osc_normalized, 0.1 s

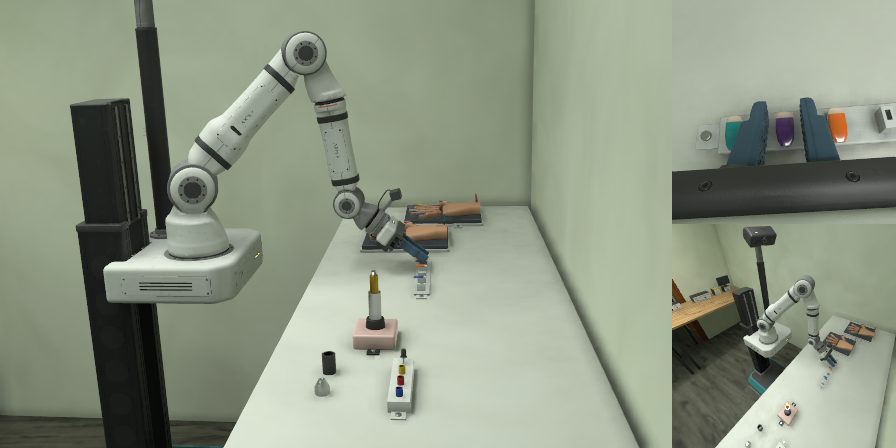R 589 113 38, 79 1 -61, 1 -100 -1, 25. Base. Camera 661 -1678 581, -15 96 -25, 99 14 -4

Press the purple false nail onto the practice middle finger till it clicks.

[0.001, 0.000, 0.002, 0.000, 0.000, 0.000, 0.55, 0.000, 0.000, 0.000]
